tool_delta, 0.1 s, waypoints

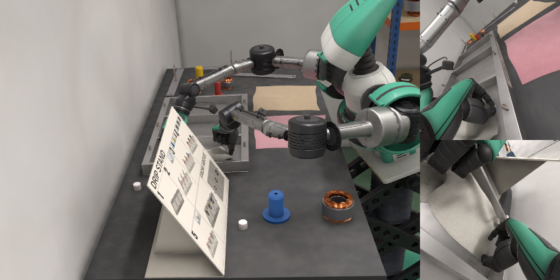R -197 826 1514, -44 90 3, -6 0 -100, 21, tips 14 22 124, 15 72 125, 6 43 74, -10 40 66, -22 39 60. L 9 826 1496, -1 100 4, 21 4 -98, 0, tips 14 -40 124, 17 -54 125, 7 -44 73, -10 -40 65, -21 -40 58. Base. Camera 845, -3 46 89, 100 7 0

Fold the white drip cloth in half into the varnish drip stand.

R501499505500501500489t502510498i501492499m500500498r500500498l501500498 L499500502499501501500t501500500i500500500m500500500r500500500l500500500 B500500500
